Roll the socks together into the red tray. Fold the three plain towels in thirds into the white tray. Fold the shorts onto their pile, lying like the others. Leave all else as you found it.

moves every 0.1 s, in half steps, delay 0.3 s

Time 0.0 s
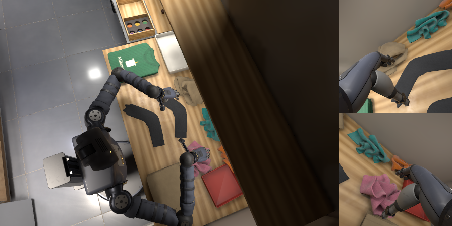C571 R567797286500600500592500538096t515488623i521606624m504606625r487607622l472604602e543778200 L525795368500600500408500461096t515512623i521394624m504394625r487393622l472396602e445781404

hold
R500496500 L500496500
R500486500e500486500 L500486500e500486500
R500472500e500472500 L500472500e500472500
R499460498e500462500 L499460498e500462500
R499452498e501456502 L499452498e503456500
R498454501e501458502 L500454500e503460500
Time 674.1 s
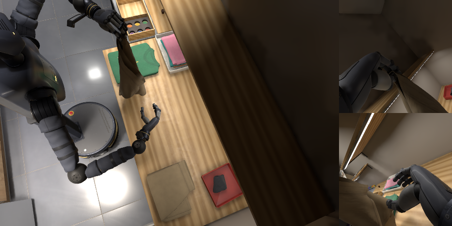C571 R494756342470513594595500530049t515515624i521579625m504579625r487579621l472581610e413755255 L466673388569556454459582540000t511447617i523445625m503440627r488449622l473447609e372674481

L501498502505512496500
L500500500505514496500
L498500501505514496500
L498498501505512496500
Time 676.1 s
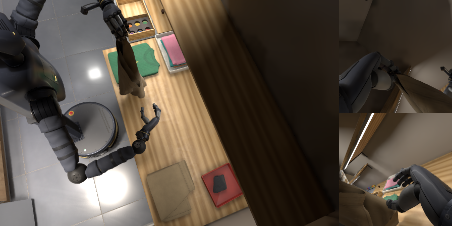C571 R494756342470513594595500530049t515515624i521579625m504579625r487579621l472581610e413755255 L466673389552557437496576565000t510447618i522445625m503439627r488450622l473448609e375671477

L498500501505514496500
L498500501505514496500
L501498502505512496500
L500498500505512496500
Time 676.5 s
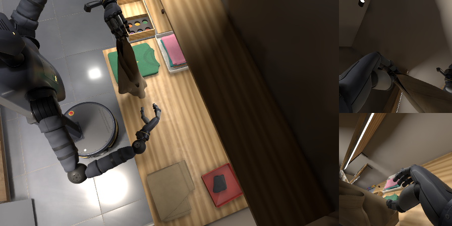C571 R494756342470513594595500530049t515515624i521579625m504579625r487579621l472581610e413755255 L466673388549558435504574568000t510447618i521445626m503439627r488451622l472449609e378671475

L500498500505512496500
L498498501505512496500
L498498501505512496500
L498498501505512496500
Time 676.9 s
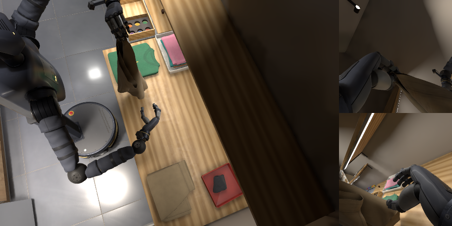C571 R494756342470513594595500530049t515515624i521579625m504579625r487579621l472581610e413755255 L466673389544559432513571570000t509447618i521445626m502439627r488451622l472449609e381672473

L500498500506512495500
L500498500505512496500
L500498500505510496500
L500498500503508497500
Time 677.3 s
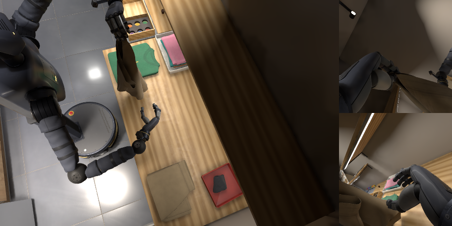C571 R494756342470513594595500530049t515515624i521579625m504579625r487579621l472581610e413755255 L466673389539560430522568570000t509447618i521445626m502439627r488451622l472449609e384672470

L500496500502506499500
hold
L497498500
hold
